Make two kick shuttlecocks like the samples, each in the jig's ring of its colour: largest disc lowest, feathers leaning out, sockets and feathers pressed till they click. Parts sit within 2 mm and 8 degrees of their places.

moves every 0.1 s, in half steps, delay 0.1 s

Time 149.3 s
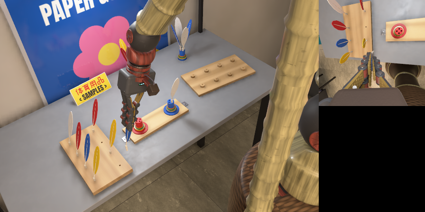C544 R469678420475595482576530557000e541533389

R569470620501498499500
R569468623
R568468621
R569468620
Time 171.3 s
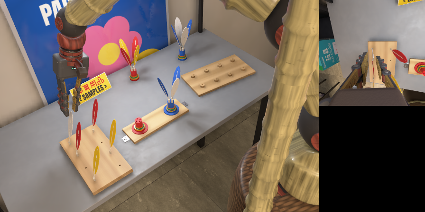C544 R420675433477596483577529557022e513550400

R489550489
R489550489500502500478
R493538490
R496522493
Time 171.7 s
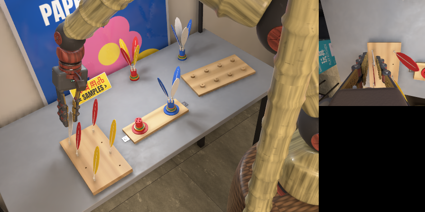C544 R417686431477596483578529556022e509556401

R500506497
hold
hold
hold
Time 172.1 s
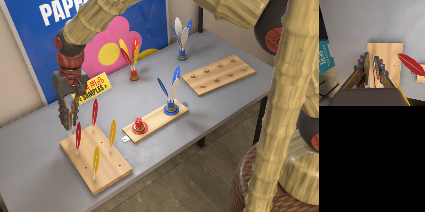C544 R417688431477596483578529556010e507558401

hold
hold
hold
hold
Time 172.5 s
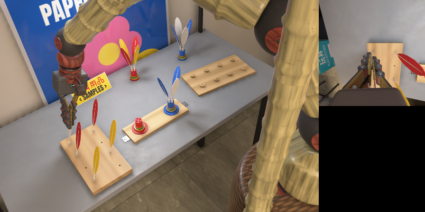C544 R417688431477596483578529556000e507558401

R503492500
R503486500
R501476499
R503470497
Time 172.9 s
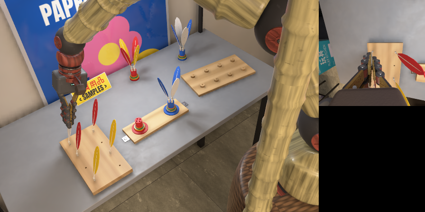C544 R417687431477596483578529556000e507558401

R503466497
R504466499
R503474500
R503482500
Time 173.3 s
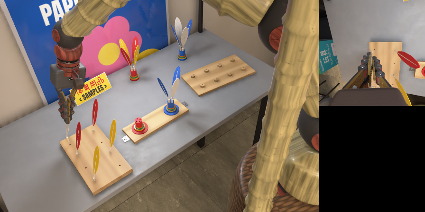C544 R417681431477596483577529556000e509555400

R501490499
hold
hold
hold
R508496511500492500500
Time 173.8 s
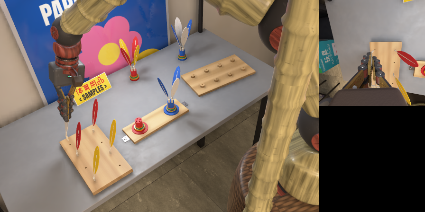C544 R416680431477596483578529556000e510554400

R514494528500482500500
R520492558500468500500
R529490581500454500500
R544488600500442500500
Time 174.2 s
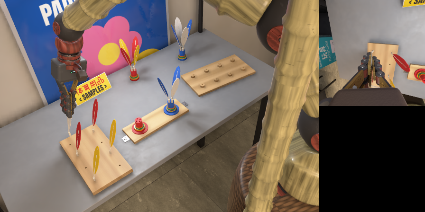C544 R418679436479596480571529565000e510556403

R562486601500434500500
R585484587500432500500
R604482572501430501500
R619480560503430500500
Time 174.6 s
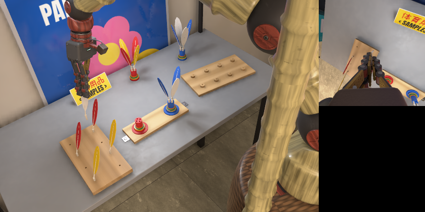C544 R429678456489595472537530588000e511562416

R625478554501430499500
R628478551500430497500
R628480551500430497500
R629480547501432499500
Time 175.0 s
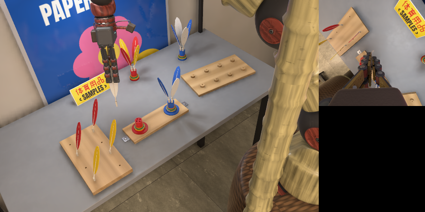C544 R453674468501596471492529595000e519559421

R628480540503436497500
R623478520503444497500
R612478497500456497500
R589482477501470499500
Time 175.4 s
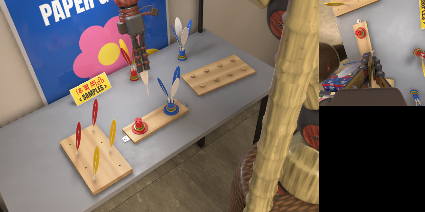C544 R478671476514596475452529583000e528553422

R567492468501482499500
R540500472
R520506483
hold
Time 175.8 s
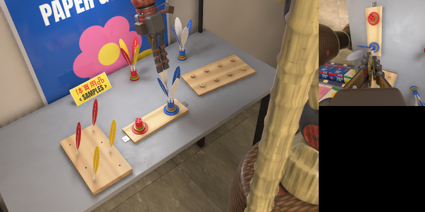C544 R492669472517596478441528575000e535546417

R504500499
R504496499500500500500
hold
hold
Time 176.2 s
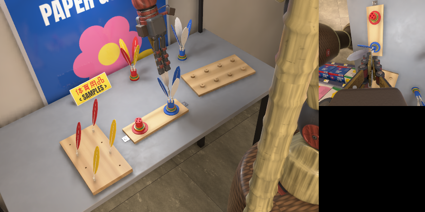C544 R492670471518596477441529575000e535546417

hold
R500510500
R500520500
R501524499
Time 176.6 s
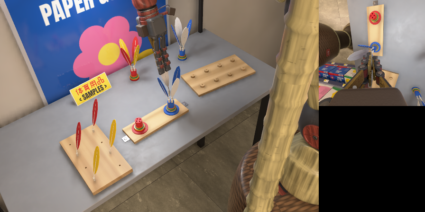C544 R492671471518596477441529575000e535546417

R501516499
R503506497
hold
hold
